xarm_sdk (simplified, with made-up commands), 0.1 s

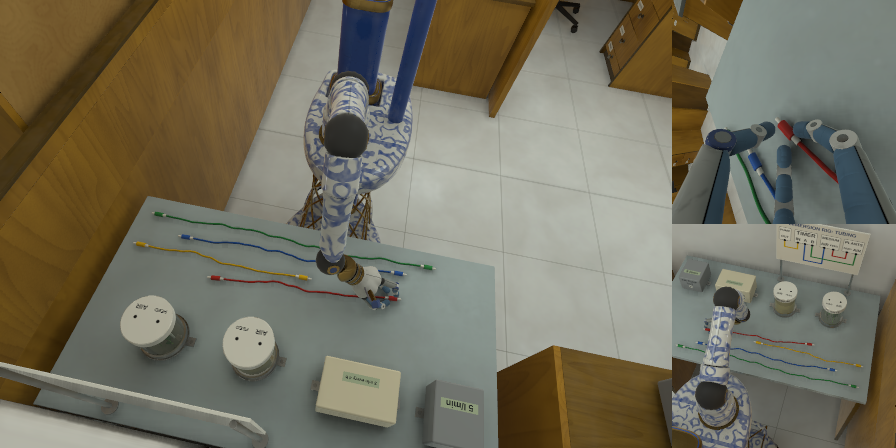R 494 226 27, -5 72 -69, 7 -69 -72, 25, tips 0 -20 146, 18 10 146, -18 10 146. Base. Camera 951 82 1102, -52 -4 -85, -19 98 7
arm.set_servo_cartesian([494.5, 226.2, 26.8, -133.7, -0.9, 5.1])
arm.set_gripper_position(149)
arm.move_thumb(0.0, -20.2, 146.3)
arm.move_index(17.8, 10.5, 146.5)
arm.move_middle(-17.7, 10.4, 146.4)
base.move(0.0, 0.0, 0.0)

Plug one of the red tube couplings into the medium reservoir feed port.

arm.set_servo_cartesian([494.6, 226.3, 18.5, -133.8, -1.0, 5.0])
arm.set_gripper_position(151)
arm.move_thumb(0.0, -20.9, 146.6)
arm.move_index(18.0, 10.5, 146.7)
arm.move_middle(-18.0, 10.5, 146.7)
base.move(-0.2, 0.1, 0.0)
